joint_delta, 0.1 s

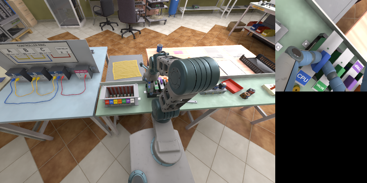R joints 2 -6 -16 142 2 32 93, 534 7 163, 36 0 -93, -1 -100 0, 5, tips 0 -12 156, 113 0 146, 0 13 156, -113 0 146. Torso joints 575. Base. Camera 13 155 738, 59 -6 -81, -10 -99 0

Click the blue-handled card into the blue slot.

R508488452439505609498495t500527480i493500505m500459465r507500505 B500500500
